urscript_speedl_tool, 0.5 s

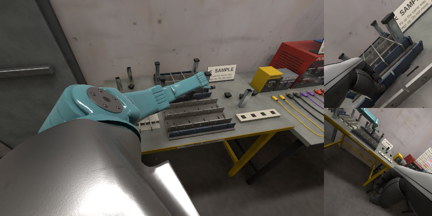R 521 381 -161, 0 100 1, 3 -1 100, 13, tips 15 33 124, 21 61 125, 5 60 125. L 172 547 673, -1 100 5, 18 5 -98, 0, tips 16 -40 124, 20 -54 125, 5 -53 124. Base. Head 62 44. Camera 607, 0 70 72, 100 0 0

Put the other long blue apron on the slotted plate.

speedl(in_tool([0.000, 0.000, 0.000, 0.00, 0.00, 0.00]), a=5) # right
rq_move(221) # right
set_thumb([0.000, 0.000, 0.000]) # right
set_index([0.000, 0.000, 0.000]) # right
set_middle([0.000, 0.000, 0.000]) # right
speedl(in_tool([0.003, 0.001, 0.013, 0.00, 0.02, 0.01]), a=5) # left
rq_move(255) # left
set_thumb([-0.003, 0.000, 0.000]) # left
set_index([0.000, 0.000, 0.000]) # left
set_middle([0.000, 0.000, 0.000]) # left
set_base([0.000, 0.000, 0.000])
set_head([0.00, 0.00])
